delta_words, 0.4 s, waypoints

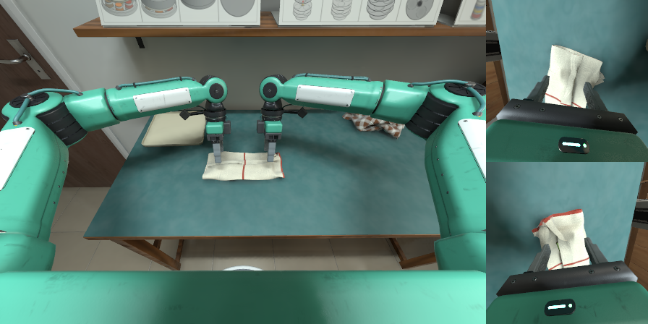R 90 442 409, 0 94 -34, 2 -34 -94, 70. L -83 442 404, 2 94 -34, -2 34 94, 70. Base. Head 0 50. Camera 1285, 0 77 64, 100 0 0

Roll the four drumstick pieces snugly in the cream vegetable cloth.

R left 14 down 12 near 3 tipaway 12 tipleft 2 L right 10 down 12 tipaway 11 tipright 1 B500500500 E500499
